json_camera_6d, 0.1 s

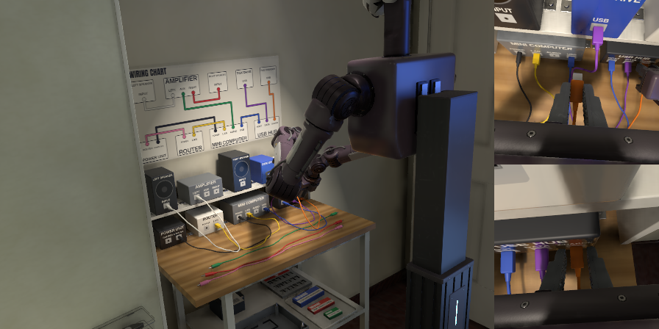R 244 143 1887, -25 70 67, 82 -22 53, 25. L 134 45 1674, -25 69 68, 82 -22 52, 15. Base. Camera 1565, -7 -96 -27
{"right": {"position": [0.244, 0.143, 1.887], "rotation": [-0.514, -0.681, 0.521, 0.822, -0.218, 0.526], "gripper": 0.025}, "left": {"position": [0.134, 0.045, 1.674], "rotation": [-0.508, -0.695, 0.509, 0.824, -0.219, 0.523], "gripper": 0.015}, "base": [0.000, 0.000, 0.000]}

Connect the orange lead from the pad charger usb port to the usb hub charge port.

{"right": {"position": [0.248, 0.140, 1.880], "rotation": [-0.514, -0.683, 0.519, 0.821, -0.218, 0.527], "gripper": 0.025}, "left": {"position": [0.134, 0.045, 1.673], "rotation": [-0.508, -0.695, 0.509, 0.824, -0.219, 0.523], "gripper": 0.000}, "base": [0.000, 0.000, 0.000]}
